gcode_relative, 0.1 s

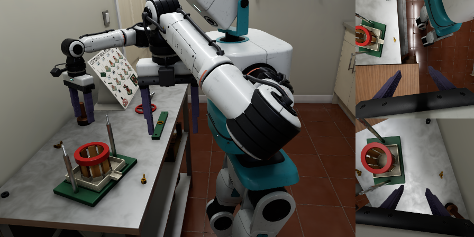R 596 -161 162, 6 3 -100, 67 -74 2, 75. L 295 265 303, 0 0 -100, -98 18 0, 94. Base. Camera 343 866 641, -9 -88 -46, -99 14 -7

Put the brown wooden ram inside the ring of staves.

T1 G91 G1 X6.5 Y-27.7 Z-0.9 A0.9 B-1.5 C-3.3 S68.0
